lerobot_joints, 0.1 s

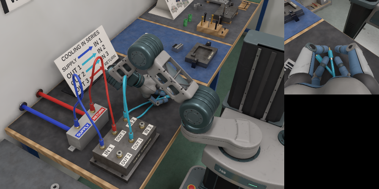R joints 73 18 47 105 62 52 -132, -99 -377 883, -54 56 -63, 82 17 -55, 33, tips 0 -26 157, 26 0 158, 0 26 157, -25 0 157. Torso joints 582. Base. Camera 836 32 1833, -63 -36 -69, -50 87 0
{"j1.pos": 72.7, "j2.pos": 17.6, "j3.pos": 46.6, "j4.pos": 104.8, "j5.pos": 61.9, "j6.pos": 52.2, "j7.pos": -132.5, "grip.pos": 21, "thumb_x.pos": 0.0, "thumb_y.pos": -26.1, "thumb_z.pos": 157.3, "index_x.pos": 26.2, "index_y.pos": 0.0, "index_z.pos": 157.6, "middle_x.pos": 0.0, "middle_y.pos": 26.3, "middle_z.pos": 157.2, "ring_x.pos": -24.9, "ring_y.pos": 0.0, "ring_z.pos": 156.8, "t1.pos": 582.4, "forward.pos": 0.0, "left.pos": 0.0, "turn_left.pos": 0.0}

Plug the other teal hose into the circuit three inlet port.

{"j1.pos": 72.7, "j2.pos": 17.6, "j3.pos": 46.7, "j4.pos": 104.8, "j5.pos": 61.8, "j6.pos": 52.3, "j7.pos": -132.6, "grip.pos": 20, "thumb_x.pos": 0.0, "thumb_y.pos": -26.0, "thumb_z.pos": 157.4, "index_x.pos": 26.1, "index_y.pos": 0.0, "index_z.pos": 157.7, "middle_x.pos": 0.0, "middle_y.pos": 26.2, "middle_z.pos": 157.2, "ring_x.pos": -30.0, "ring_y.pos": 0.0, "ring_z.pos": 158.8, "t1.pos": 582.3, "forward.pos": 0.0, "left.pos": 0.0, "turn_left.pos": 0.0}
